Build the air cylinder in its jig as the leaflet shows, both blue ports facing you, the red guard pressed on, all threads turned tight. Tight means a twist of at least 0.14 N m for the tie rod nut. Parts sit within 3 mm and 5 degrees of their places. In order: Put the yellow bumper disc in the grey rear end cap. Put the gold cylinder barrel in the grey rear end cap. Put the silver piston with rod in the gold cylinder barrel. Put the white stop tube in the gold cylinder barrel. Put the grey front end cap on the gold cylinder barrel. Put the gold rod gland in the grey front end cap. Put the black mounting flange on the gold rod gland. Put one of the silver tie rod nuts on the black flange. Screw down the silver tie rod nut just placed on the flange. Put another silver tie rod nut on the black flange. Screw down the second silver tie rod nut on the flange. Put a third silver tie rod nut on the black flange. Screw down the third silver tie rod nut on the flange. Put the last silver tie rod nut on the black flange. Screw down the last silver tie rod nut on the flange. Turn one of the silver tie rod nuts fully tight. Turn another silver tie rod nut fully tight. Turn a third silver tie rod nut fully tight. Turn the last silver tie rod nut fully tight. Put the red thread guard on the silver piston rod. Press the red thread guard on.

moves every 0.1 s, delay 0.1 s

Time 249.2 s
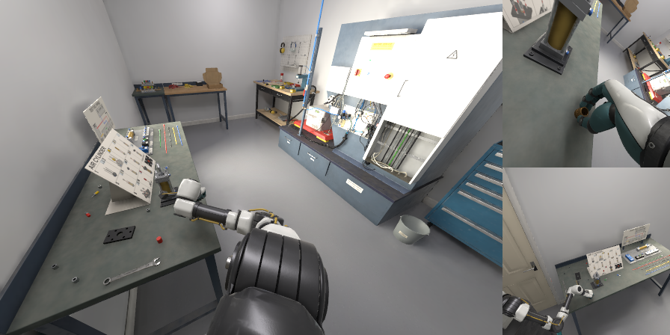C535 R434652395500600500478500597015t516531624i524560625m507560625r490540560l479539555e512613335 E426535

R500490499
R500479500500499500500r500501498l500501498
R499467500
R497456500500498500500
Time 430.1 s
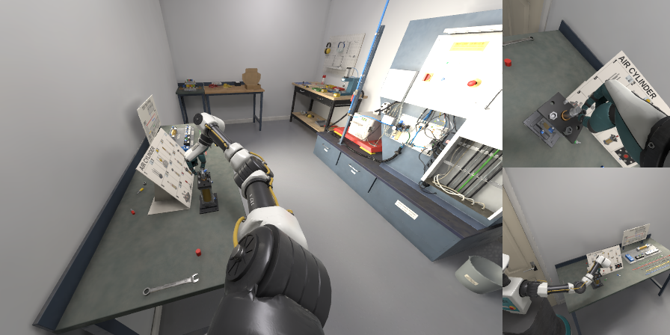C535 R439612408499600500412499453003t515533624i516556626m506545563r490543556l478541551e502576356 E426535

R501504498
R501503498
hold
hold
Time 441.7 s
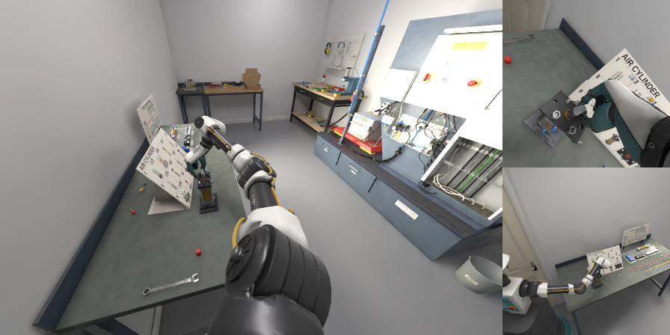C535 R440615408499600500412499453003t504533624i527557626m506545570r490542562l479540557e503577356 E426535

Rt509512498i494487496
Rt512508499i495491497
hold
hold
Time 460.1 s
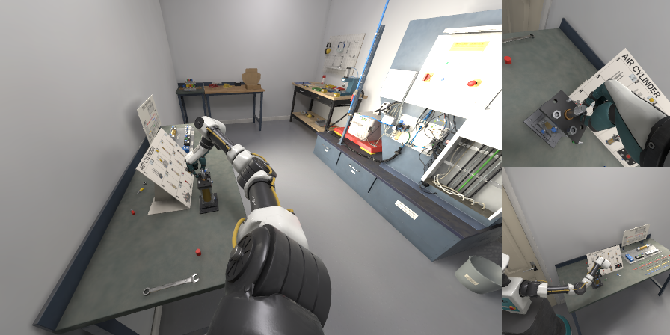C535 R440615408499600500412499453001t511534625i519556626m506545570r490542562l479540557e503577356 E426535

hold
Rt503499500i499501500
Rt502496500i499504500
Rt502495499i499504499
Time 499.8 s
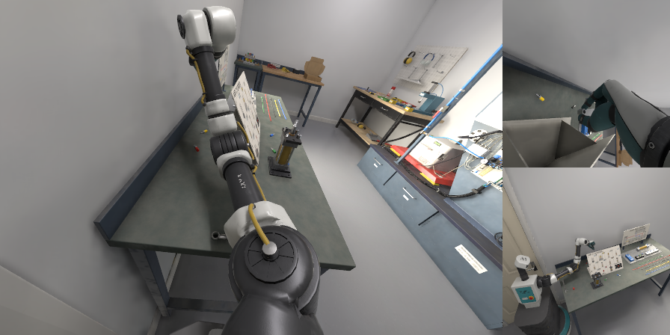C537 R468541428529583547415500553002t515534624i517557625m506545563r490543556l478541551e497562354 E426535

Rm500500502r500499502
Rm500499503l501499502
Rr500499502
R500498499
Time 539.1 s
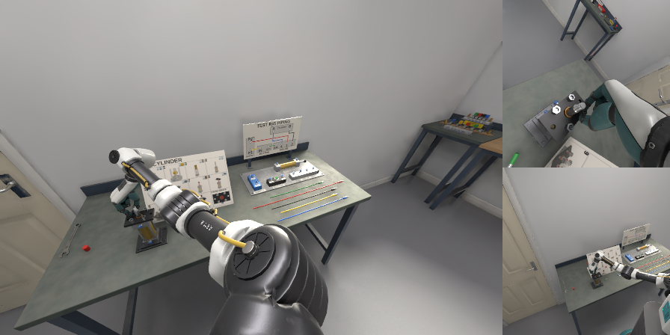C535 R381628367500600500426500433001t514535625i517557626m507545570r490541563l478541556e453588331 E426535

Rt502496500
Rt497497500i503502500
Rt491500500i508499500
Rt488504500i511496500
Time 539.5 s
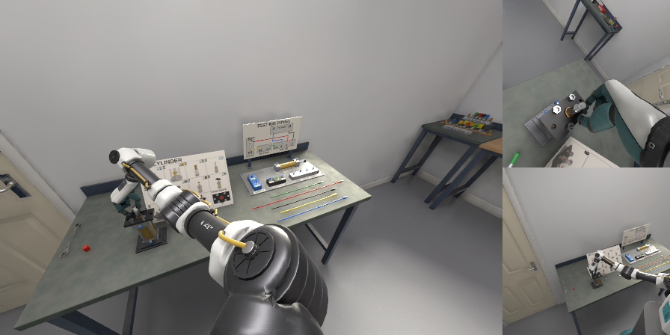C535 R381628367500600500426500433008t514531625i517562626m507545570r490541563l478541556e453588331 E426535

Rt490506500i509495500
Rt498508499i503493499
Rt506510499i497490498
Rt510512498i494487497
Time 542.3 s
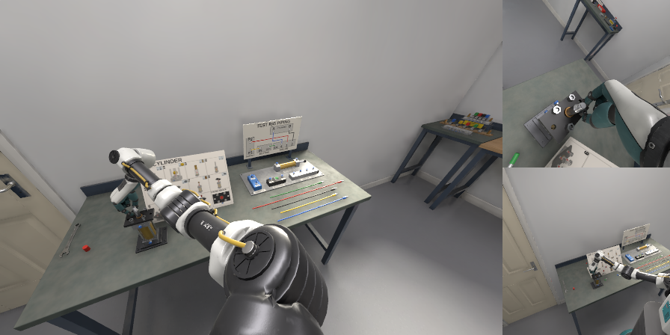C535 R380628367500600500426500433000t507538625i523554626m507545570r490541563l478541556e453588331 E426535

Rt510510497i496490496
Rt510511496
Ri497489495
Rt509513495
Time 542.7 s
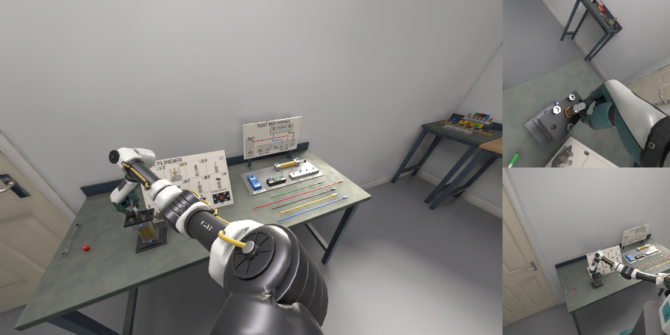C535 R380628367500600500426500433000t510536625i519556626m507545570r490541563l478541556e453588331 E426535

hold
Rt504498500i499502500
Rt502495500i499505500
Ri500504500
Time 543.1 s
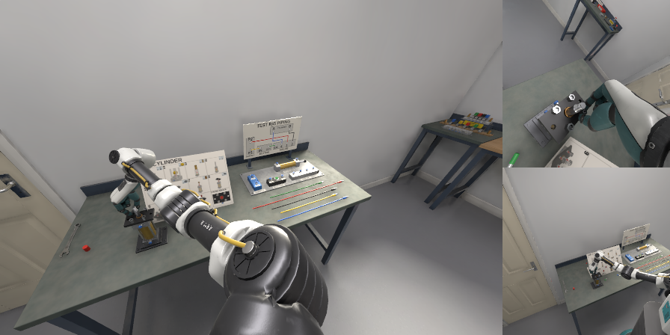C535 R381628367500600500426500433003t515533625i516559626m507545570r490541563l478541556e453588331 E426535

Rt495498500i504502500
Rt491502500i509499500
Rt488505500i511496500
Rt492507500i508494500
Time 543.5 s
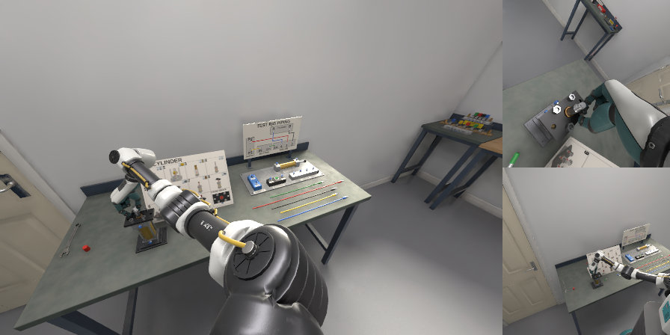C535 R381628367500600500426500433007t509531625i522561626m507545570r490541563l478541556e453588331 E426535

Rt499508499i502492499
Rt507511498i496489497
Rt510512498i494487496
Rt511507499i495492497
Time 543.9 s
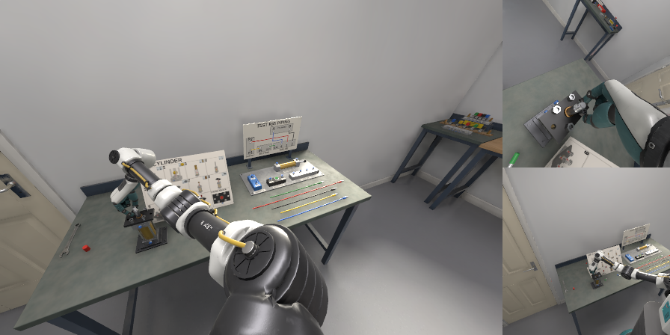C535 R381628367500600500426500433000t506539624i526553625m507545570r490541563l478541556e453588331 E426535

hold
hold
Rt510508497i496492496
Rt510510497i496491496
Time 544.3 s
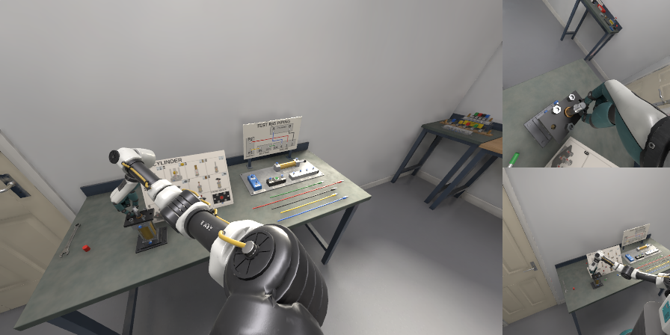C535 R381628367500600500426500433000t508537625i523554626m507545570r490541563l478541556e453588331 E426535

Rt510510496i496490496
Rt510512496i497489496
hold
hold
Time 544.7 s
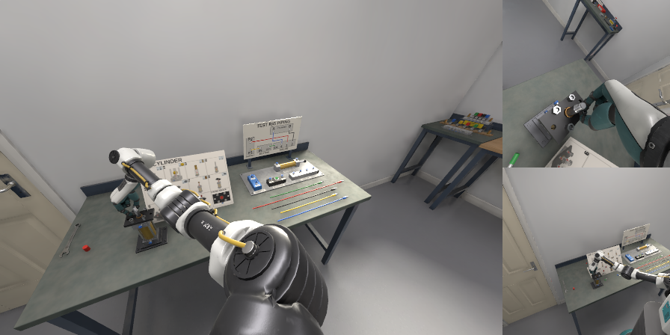C535 R381628367500600500426500433001t512535625i517557626m507545570r490541563l478541556e453588331 E426535

Rt503500500i499501500
Rt502497499i499504499
Rt501496499i499505499
Rt497497499i502503499
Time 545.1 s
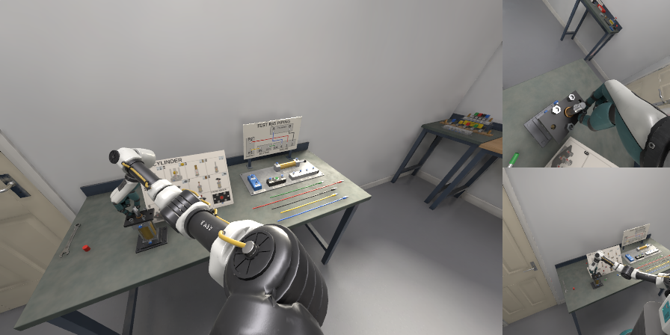C535 R381628367500600500426500433004t515533625i516559626m507545570r490541563l478541556e453588331 E426535

Rt492499500i507500500
Rt489504500i511496500
Rt490506500i510494500
Rt496507500i504493500
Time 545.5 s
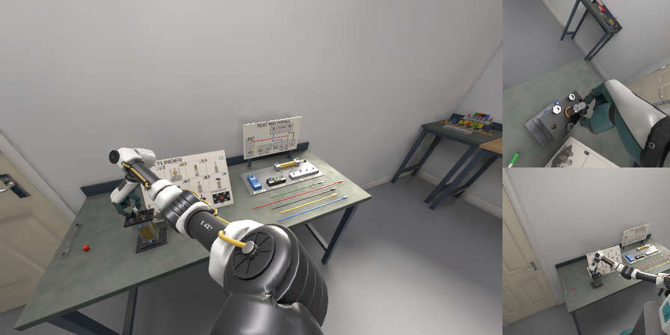C535 R381628367500600500426500433005t507532624i525560626m507545570r490541563l478541556e453588331 E426535

Rt504509500i498491499
Rt509512499i494488497
Rt511508499i495491497
hold
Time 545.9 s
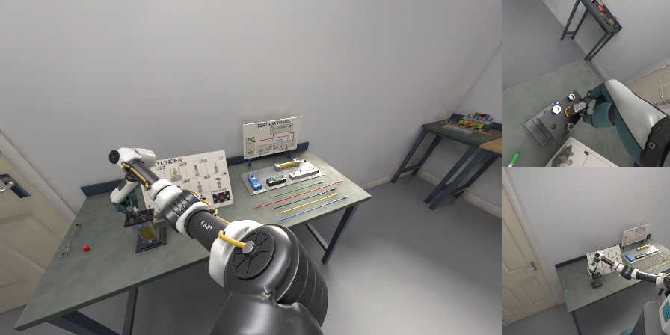C535 R381628367500600500426500433000t506539625i525553626m507545570r490541563l478541556e453588331 E426535

Rt511507498i497493497
Ri496492496
Rt510509497i496491496
Rt510510496i496490496
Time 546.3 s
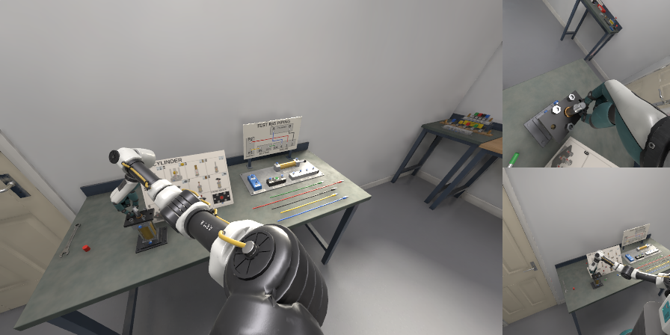C535 R381628367500600500426500433000t509537625i523555626m507545570r490541563l478541556e453588331 E426535

Rt510512496
Ri497489496
Rt508513496
Rt504500500i498501500
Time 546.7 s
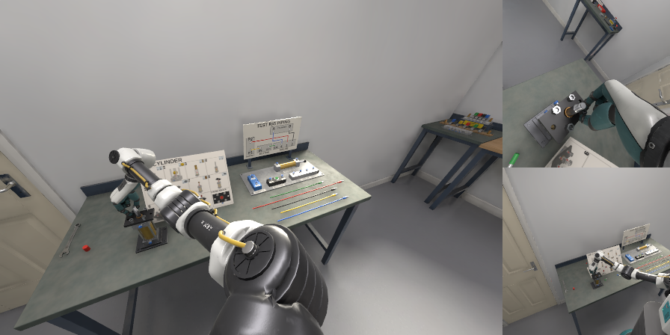C535 R381628367500600500426500433001t513535625i518557626m507545570r490541563l478541556e453588331 E426535

Rt502498499i500503499
Rt501496499i500505499
Rt499497499i501503499
Rt494498500i505501500
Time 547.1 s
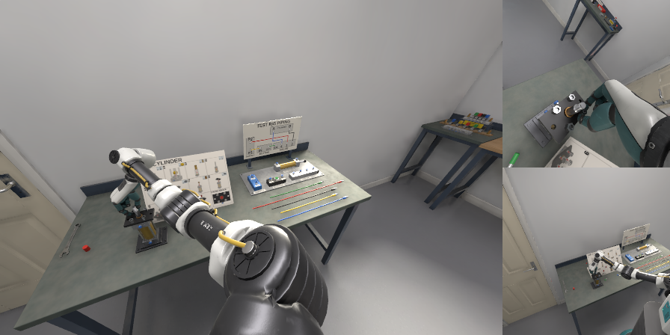C535 R381628367500600500426500433005t516532624i516560626m507545570r490541563l478541556e453588331 E426535

Rt489502500i509498500
Rt488505500i510495500
Rt493507500i507494500
Rt501509499i501492499
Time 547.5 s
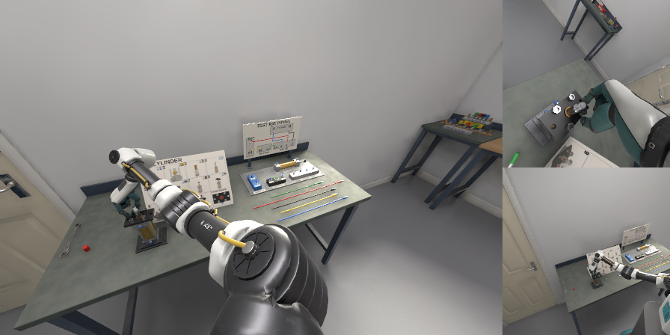C535 R381628367500600500426500433005t506532624i525560626m507545570r490541563l478541556e453588331 E426535

Rt508511499i496489498
Rt510512498i494487496
Rt510507499i495492498
Rt510506499
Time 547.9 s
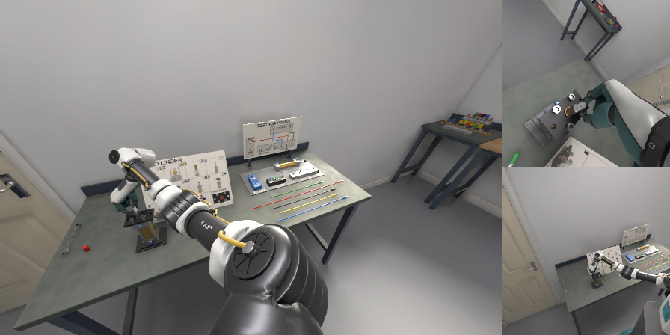C535 R381628367500600500426500433000t506539624i525553626m507545570r490541563l478541556e453588331 E426535

R501499498t511507498
Ri497491496
Rt510510496i496491495
Rt510511496i496490495
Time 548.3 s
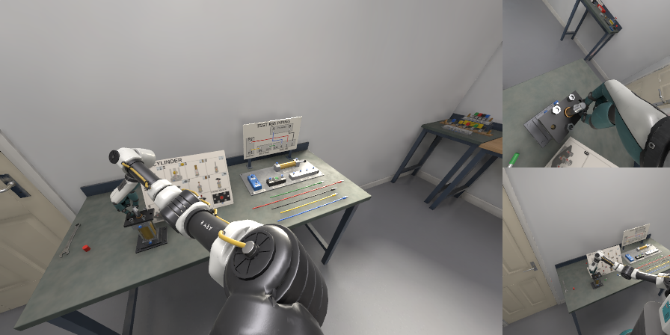C535 R380628367500600500426500433000t508537625i523554626m507545570r490541563l478541556e453587331 E426535

Rt510512496
Ri499489496
Rt508514496i500488496
Rt504499500i498502500
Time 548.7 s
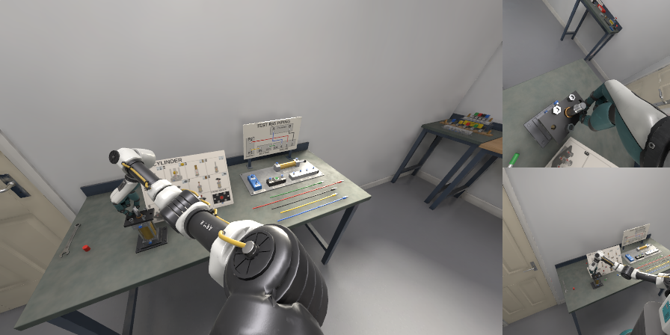C535 R380628367500600500426500433001t513535625i517557626m507545570r490541563l478541556e453588331 E426535

Rt503496500i499505500
hold
Rt497497500i504503500
Rt491500500i508499500
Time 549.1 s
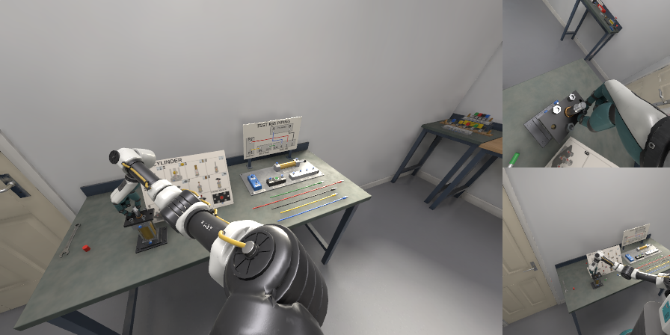C535 R381629367500600500426500433006t516532625i516561626m507545570r490541563l478541556e453588331 E426535

Rt488504500i510496500
Rt490506500i509494500
Rt497508499i503493499
Rt505510499i497490498
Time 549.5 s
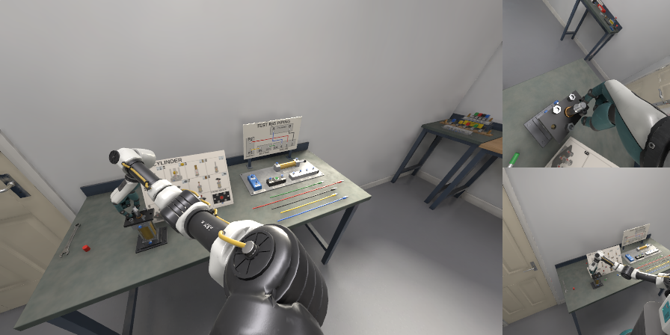C535 R381628367500600500426500433002t503535625i527557626m507545570r490541563l478541556e453588331 E426535

Rt510512498i494488496
Rt511507499i495492498
hold
Rt511507498
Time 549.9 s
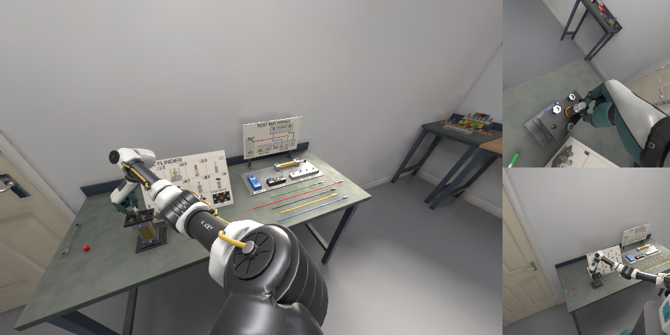C535 R381628367500600500426500433000t506539625i524553626m507545570r490541563l478541556e453588331 E426535

Ri497491496
Rt510510497i496491496
Rt510511496i496490495
hold
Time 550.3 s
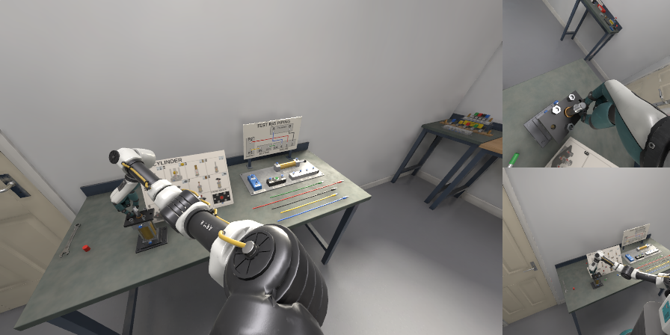C535 R380628367500600500426500433000t509536625i522555626m507545570r490541563l478541556e453588331 E426535

Rt510513495i498489495
Ri499488496
Rt504500500i497501500
Rt502497500i498503500
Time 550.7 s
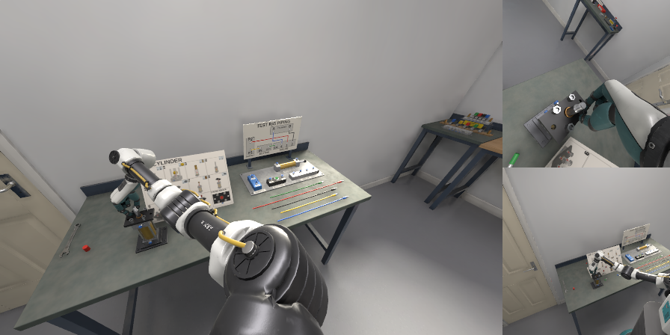C535 R381629367500600500426500433002t514535625i517557626m507545570r490541563l478541556e453588331 E426535

Rt501496500i499504500
Rt498497499i502503499
Rt493499500i506501500
Rt489503500i510498500
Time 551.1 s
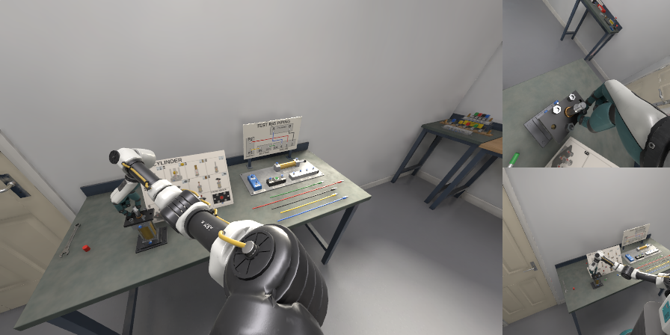C535 R381628367500600500426500433007t515531625i516561626m507545570r490541563l478541556e453588331 E426535

Rt489506500i510495500
Rt495507500i506493500
Rt502509499i499491498
Rt509511499i495488497
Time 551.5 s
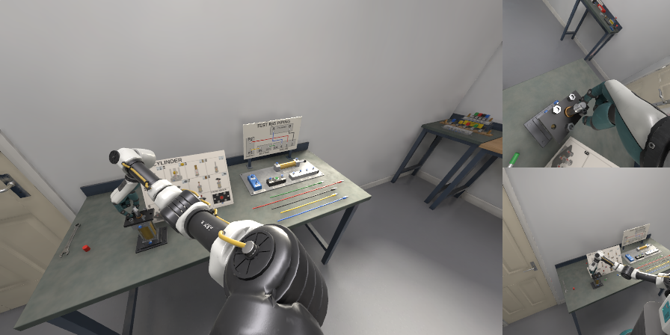C535 R381628367500600500426500433001t503535625i527557626m507545570r490541563l478541556e453588331 E426535

Rt510511498i494488496
Rt511507499i496493498
hold
Rt511507498i497492497
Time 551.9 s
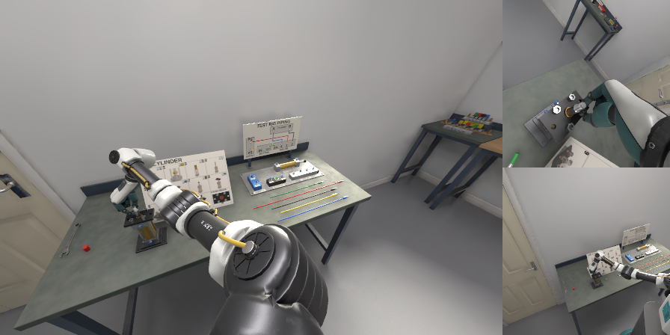C535 R381628367500600500426500433000t506539625i524553626m507545570r490541563l478541556e453588331 E426535

Rt510509497i496491496
Rt510510496
Rt510511496
Ri498489495
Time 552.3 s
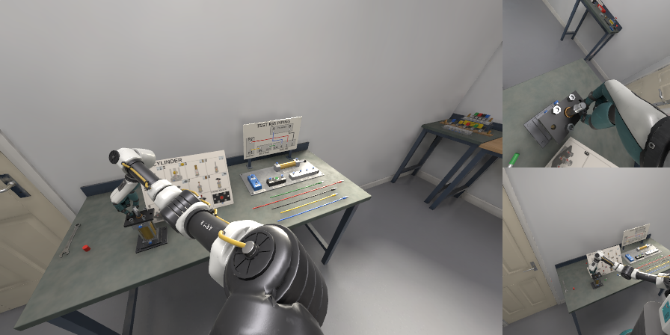C535 R380628367500600500426500433000t510535625i520556626m507545570r490541563l478541556e453588331 E426535

Rt509513495
hold
Rt504498500i498502500
Rt503496500i498505500
